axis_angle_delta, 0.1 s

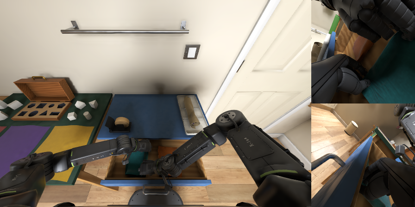R 254 57 723, 8 17 -98, 0 98 18, 0, tips 11 33 103, 18 46 104, 5 46 104, -8 36 47, -19 36 43. L 377 57 721, 30 0 -95, -1 100 0, 0, tips 15 -36 103, 21 -49 105, 3 -46 105, -8 -36 47, -19 -35 43. Base. Head 0 46. Camera 133 1 1384, 69 0 -72, 0 -100 0

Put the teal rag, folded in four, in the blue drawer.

right position: 0.0 -0.7 -0.3; rotation: -1.00 0.03 0.00 2.0; gripper: 0.0; thumb: 0.4 2.1 -1.0; index: -0.1 -1.1 -0.5; middle: 0.0 -1.0 -0.6; ring: 0.0 0.0 0.0; little: 0.0 -0.1 0.1
left position: 0.1 -0.9 -0.3; rotation: -0.27 -0.91 0.31 0.2; thumb: 0.1 -1.9 -1.0; index: -0.3 1.3 -0.5; middle: 0.1 1.1 -0.7; ring: 0.0 0.1 0.0; little: 0.0 0.0 0.0
base: 0.0 0.0 0.0
